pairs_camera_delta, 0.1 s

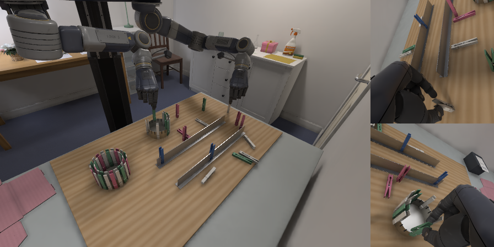R -126 -71 666, -4 81 58, 33 56 -76, 0, tips 16 36 123, 16 55 125, 7 45 63, -10 43 56, -22 42 51. L 215 -111 793, -4 79 61, 26 -58 77, 7, tips 15 -31 124, 16 -63 126, 7 -43 74, -10 -40 66, -22 -39 60. Base. Camera 473, 4 -79 -61

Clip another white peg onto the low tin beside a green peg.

R: position x=-1 y=+18 z=+14 rotation rx=-0.1 ry=+0.0 rz=-0.1 grip=+1 thumb thumb_x=+2 thumb_y=+15 thumb_z=-5 index index_x=+3 index_y=-16 index_z=-7 middle middle_x=+0 middle_y=+0 middle_z=+0 ring ring_x=+0 ring_y=+0 ring_z=+0 little little_x=+1 little_y=+0 little_z=+0 | L: position x=+0 y=+0 z=+1 rotation rx=+0.0 ry=+0.0 rz=-0.1 grip=-6 thumb thumb_x=-1 thumb_y=-4 thumb_z=+0 index index_x=+0 index_y=+6 index_z=+0 middle middle_x=+0 middle_y=+0 middle_z=+0 ring ring_x=+0 ring_y=+0 ring_z=+0 little little_x=+0 little_y=+0 little_z=+0 | base forward=+0 left=+0 turn_left=+0.0
